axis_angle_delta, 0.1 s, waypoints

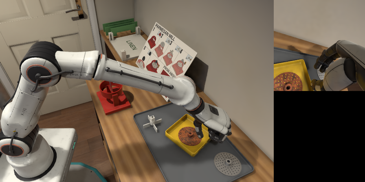R 778 68 93, 0 1 -100, 100 -6 0, 32, tips 21 40 177, 34 92 178, 8 94 178, -14 57 94, -30 56 84. Camera 528 -448 786, -4 75 -66, 100 2 -4

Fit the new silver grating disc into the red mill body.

position: 4.6 -5.2 0.0; rotation: -0.45 -0.85 -0.27 0.8; gripper: 3.1; thumb: -0.1 0.1 -0.1; index: 0.0 -0.1 0.0; middle: 0.0 0.0 0.0; ring: 0.0 0.0 0.0; little: 0.0 0.0 0.0
